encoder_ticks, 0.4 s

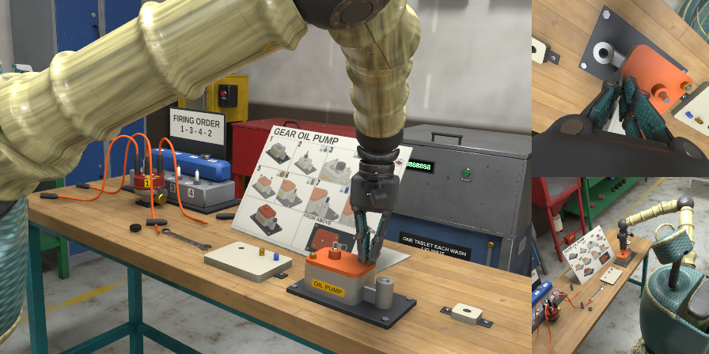R joints 140 51 25 107 -66 -62 8, 695 -408 94, 0 0 -100, -42 91 0, 8. Torso joints 545. Camera -68 -945 447, 66 72 -23, 74 -67 3
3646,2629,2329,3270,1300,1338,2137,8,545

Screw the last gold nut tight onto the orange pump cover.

3684,2562,2244,3270,1371,1403,2670,0,544
